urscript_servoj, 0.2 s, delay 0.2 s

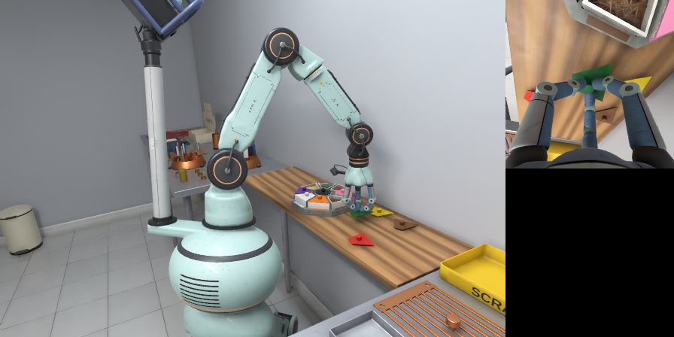R joints 64 20 122 16 34 -23, 157 -367 49, 0 -1 -100, 59 -81 1, 10, tips 0 -14 144, 11 6 144, -11 6 144. Torso joints 217. Camera -854 -420 512, 88 36 -29, 36 -93 -9
servoj([1.1153, 0.3421, 2.1297, 0.2801, 0.5993, -0.4032])
rq_move(237)
set_thumb([0.000, -0.014, 0.144])
set_index([0.011, 0.006, 0.144])
set_middle([-0.011, 0.006, 0.144])
set_torso([0.217])

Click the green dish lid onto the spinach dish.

servoj([0.9533, 0.2290, 2.1011, 0.2173, 0.7150, -0.3287])
rq_move(255)
set_thumb([0.000, -0.007, 0.141])
set_index([0.001, 0.000, 0.138])
set_middle([-0.001, 0.001, 0.138])
